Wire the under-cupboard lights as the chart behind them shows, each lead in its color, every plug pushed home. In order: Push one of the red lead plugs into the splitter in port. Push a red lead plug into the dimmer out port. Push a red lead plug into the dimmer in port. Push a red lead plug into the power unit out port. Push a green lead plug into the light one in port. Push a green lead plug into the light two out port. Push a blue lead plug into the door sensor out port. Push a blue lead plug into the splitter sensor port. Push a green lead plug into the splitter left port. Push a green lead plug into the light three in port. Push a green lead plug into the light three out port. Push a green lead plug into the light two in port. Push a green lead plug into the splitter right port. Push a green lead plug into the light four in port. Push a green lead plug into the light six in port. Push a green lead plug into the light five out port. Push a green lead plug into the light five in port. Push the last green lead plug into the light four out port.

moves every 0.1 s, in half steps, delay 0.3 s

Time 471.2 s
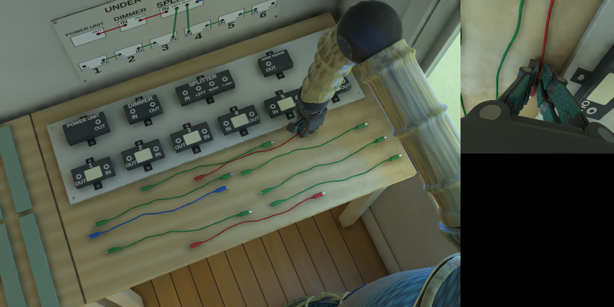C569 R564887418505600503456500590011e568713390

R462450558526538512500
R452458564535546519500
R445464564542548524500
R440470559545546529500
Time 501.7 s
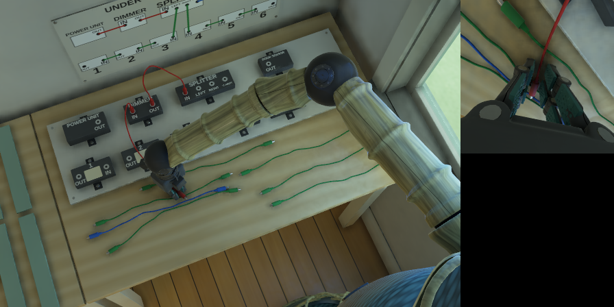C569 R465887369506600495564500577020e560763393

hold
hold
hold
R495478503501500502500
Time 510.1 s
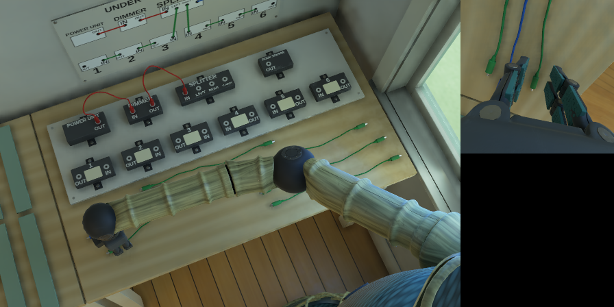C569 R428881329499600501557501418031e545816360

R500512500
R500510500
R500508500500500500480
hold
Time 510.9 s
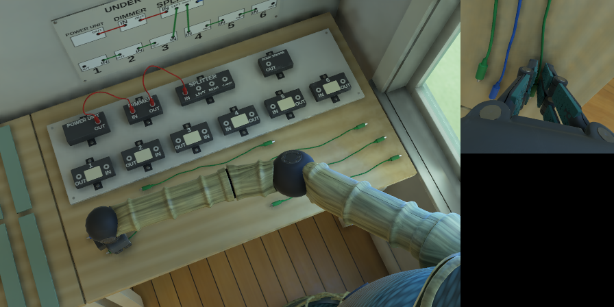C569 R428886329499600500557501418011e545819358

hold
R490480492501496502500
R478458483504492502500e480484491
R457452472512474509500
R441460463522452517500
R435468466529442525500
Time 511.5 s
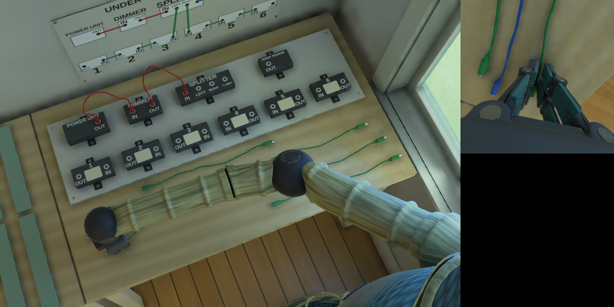C569 R427883328498600501558502419011e545818358

R439474476532440530500
R446478488537442534500
R451480499542446535500
R461482512550452533500
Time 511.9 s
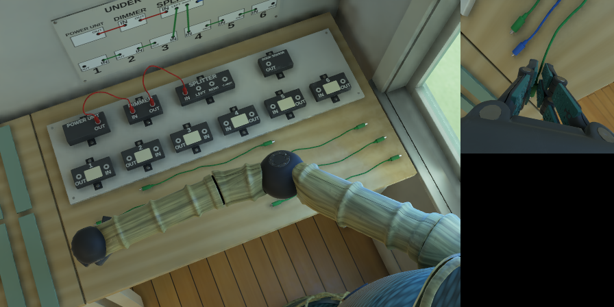C569 R414875321482597515581524446011e537811355

R468482524557458533500
R479484538562466530500
R490486553566474524500
R501486567570482516500e507500508
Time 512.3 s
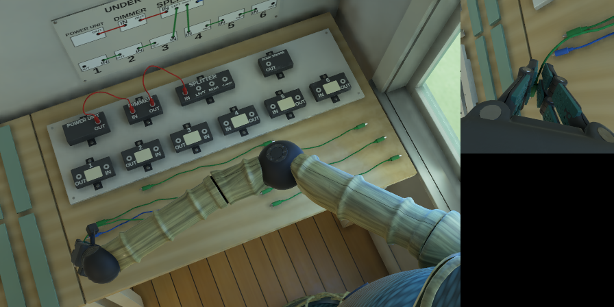C569 R405872321454583531585551487011e536804359

R510486575573490510500e507508503
R518488585574496502500e499492503
R525490592572498496500
R530490601569500491500
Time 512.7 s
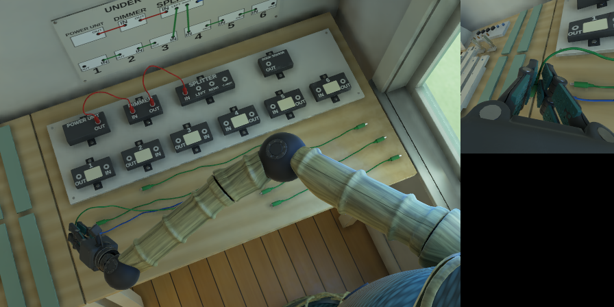C569 R402868334432548556572558538011e537799362

R535494605564502487500
R539496607553502484500
R540502605543502486500
R534506592529500490500
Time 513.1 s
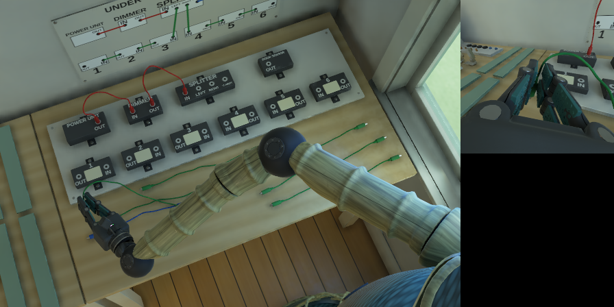C569 R408866354431515571572528563011e537796364

R527514575516500492500
R513516553
R503516533
R500510516
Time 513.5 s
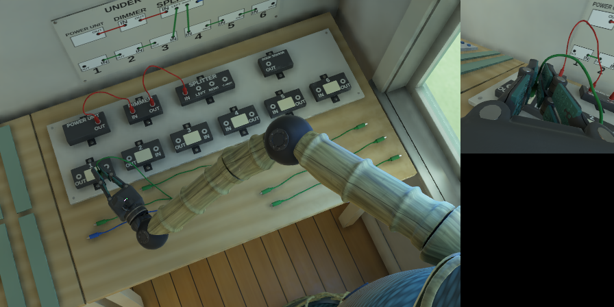C569 R415867376432500574574502568011e540792369

hold
hold
hold
R500508500
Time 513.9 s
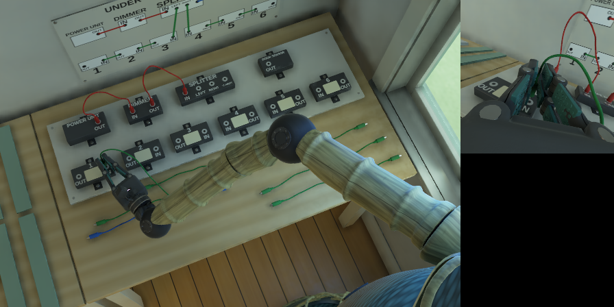C569 R416869382433500574574500567011e542793371

R500516500
R501520497
R500518500
R500520500500500500500
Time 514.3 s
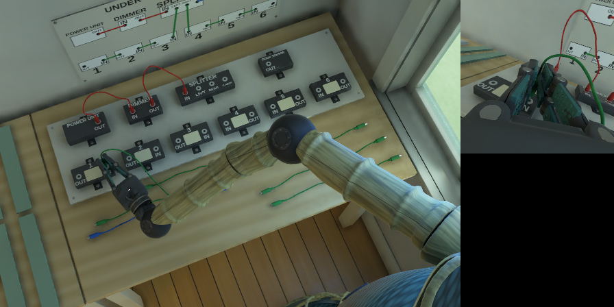C569 R416870382433500574574500567011e542793371

R500524500
R500526500
R500518500
R500510500e497494499
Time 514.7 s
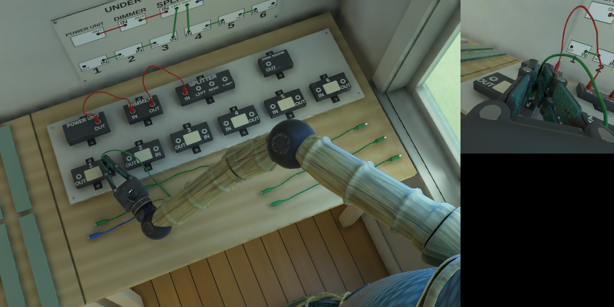C569 R416873382433498574574500567011e542796369

R500502500
hold
hold
R500498500500500500500
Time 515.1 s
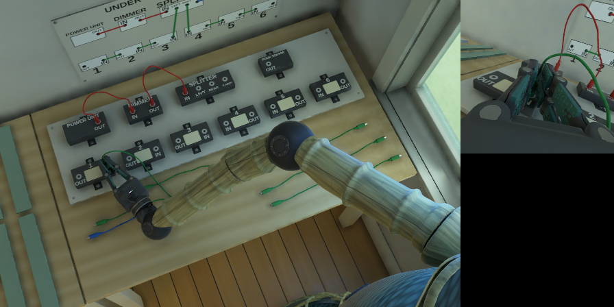C569 R416874382433498574574500567011e541797368

hold
hold
hold
hold
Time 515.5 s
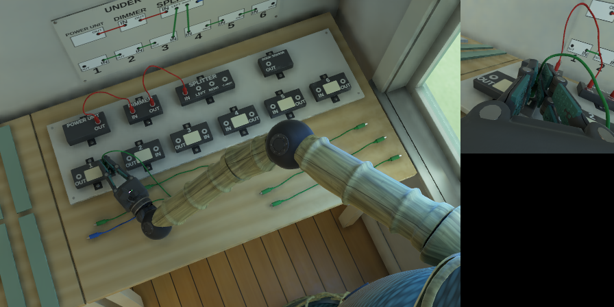C569 R416874382433499574574501567011e541796369

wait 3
R500498500500500500513
hold
R502500499
hold
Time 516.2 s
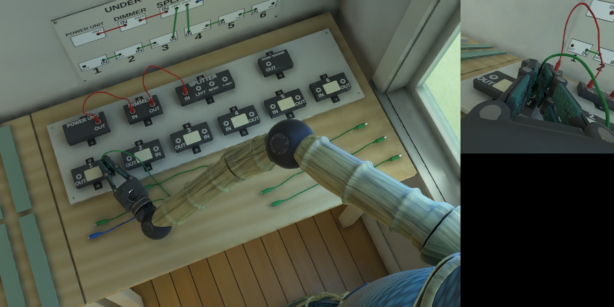C569 R416874382433499574574500567011e541796369

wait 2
R501502497
R507502491
R512500486
R515492482499500498500
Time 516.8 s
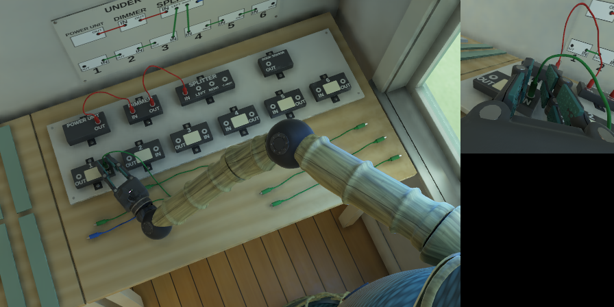C569 R417874382433499574574500567024e541796369

R516482481
R530474468497492488500
R549472445495482468500
R559470434490478452500
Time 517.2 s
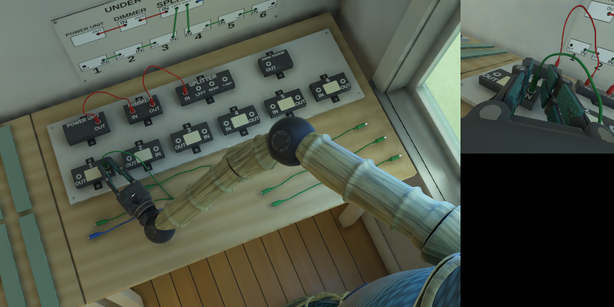C569 R419873379433500574574500567024e542795370

R560476436488476442500e522374548
R556482438484476435500e510368529
R554488439479482431500
R557492443474490429500
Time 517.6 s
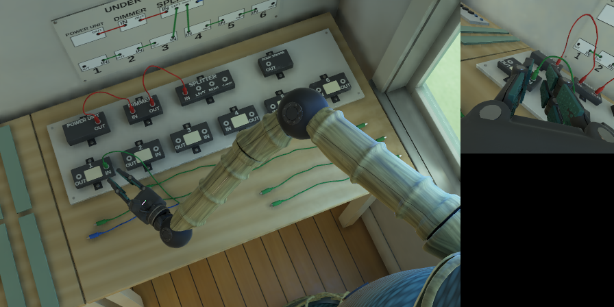C569 R430867367427522564563485577024e547779380

R557496443468496431500
R553494445462502437500e552536543
R551496446458506441500
R557504454452508447500e531546524
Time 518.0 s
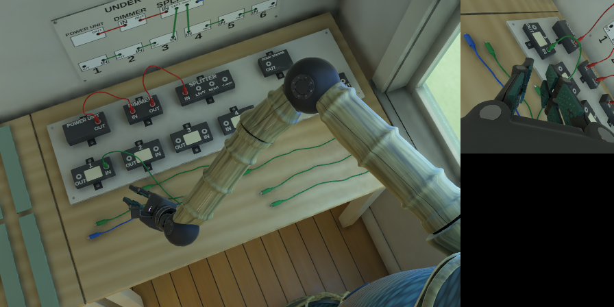C569 R442865356439560551544472585024e548753384

R547498446451510453500e518532515
R548510441454510458500
R545512450460508468500
R538510463472506480500
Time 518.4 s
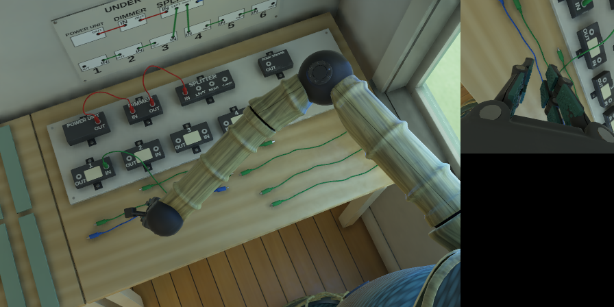C569 R455864343478594525536484592024e556757390

R531514470487504489500
R519514477495502496500
R507508489
hold
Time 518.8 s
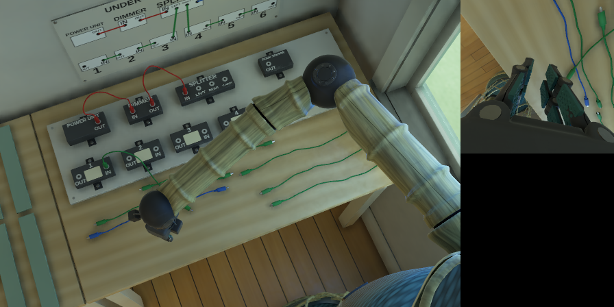C569 R464866333499600502539499592024e559765392

hold
hold
hold
R499498498
